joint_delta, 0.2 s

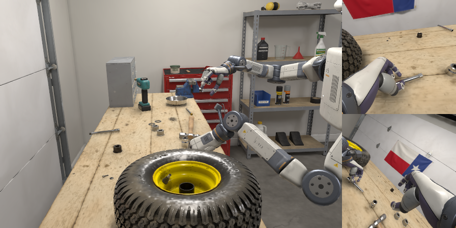R joints 57 64 -48 115 79 -34 3, 583 -177 240, 42 39 -82, 60 55 58, 34, tips 14 13 124, 15 81 126, 6 44 74, -10 40 66, -21 39 59. L joints 32 21 -34 104 14 -77 74, 620 94 36, 21 -45 -87, -90 -43 0, 5, tips 16 -32 122, 16 -62 123, 6 -43 73, -10 -40 65, -22 -39 58. Torso joints 731. Base. Camera 564 1111 511, 14 -95 -29, -99 -14 -2

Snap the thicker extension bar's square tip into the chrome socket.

R500500500500500500500501t500500500i500501500m500500500r500500500l500500499 L496497498494491506504510t499509502i498492502m500500502r500500501l500500500 B500500500
